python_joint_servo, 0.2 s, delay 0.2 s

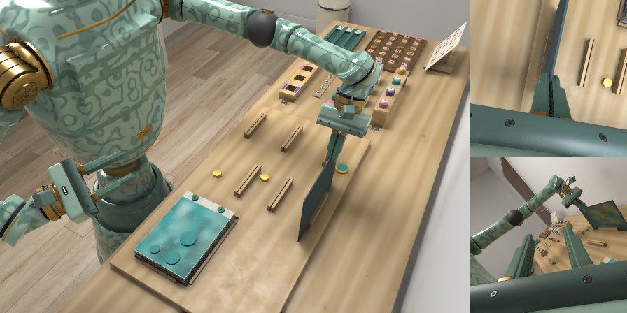R joints -20 33 30 134 146 -66 -21, 346 -244 290, 49 87 12, 80 -39 -45, 40. L joints 87 12 -73 34 126 -98 -41, 652 115 161, -1 -42 -91, -100 0 1, 2. Torso joints 326. Base. Camera 820 -576 813, -39 61 -69, 86 52 -3
right.servo_j([-0.350, 0.575, 0.529, 2.330, 2.544, -1.160, -0.365])
right.gripper.move(0.040)
left.servo_j([1.524, 0.206, -1.276, 0.589, 2.201, -1.714, -0.717])
left.gripper.move(0.002)
torso.move(0.326)
base.move(0.000, 0.000, 0.000)

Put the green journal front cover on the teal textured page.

right.servo_j([0.048, 0.820, 0.383, 2.279, 2.580, -1.243, -0.426])
left.servo_j([1.585, 0.232, -1.284, 0.645, 2.261, -1.781, -0.632])
left.gripper.move(0.001)
